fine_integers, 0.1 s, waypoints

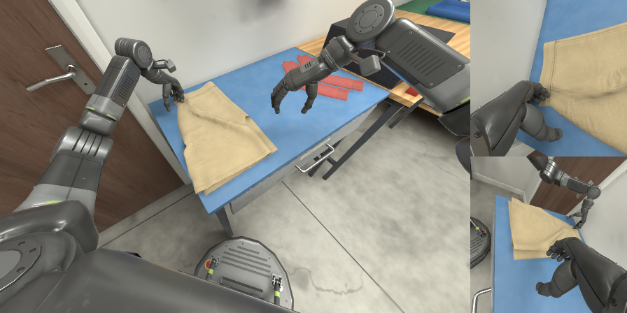R 549 -32 284, 0 0 -100, -15 99 0, 62, tips 15 8 124, 21 85 125, 4 85 126, -13 86 122, -28 88 109. L 604 422 189, -24 2 -97, -97 6 24, 72, tips 15 -3 124, 21 -91 125, 5 -90 125, -12 -91 122, -27 -92 108. Base. Head 15 48. Camera 142 22 604, 53 17 -83, 26 -97 -4
54868,-3164,28443,2404,-31310,7,6216,1500,811,12425,2097,8507,12524,401,8547,12563,-1253,8575,12170,-2788,8813,10924,60362,42179,18880,20358,-21589,-2633,7230,1500,-305,12445,2100,-9050,12498,452,-9020,12532,-1249,-9083,12193,-2738,-9164,10835,0,0,0,2618,8378

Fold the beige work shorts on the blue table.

54852,-3199,28394,2453,-31361,59,6122,1518,839,12424,2094,8527,12524,405,8566,12566,-1250,8594,12171,-2776,8811,10924,61608,42124,18719,20341,-21571,-2673,7410,1507,-306,12446,2093,-9291,12474,353,-9252,12528,-1246,-9100,12193,-2758,-9302,10820,-38,55,-4,2574,8316
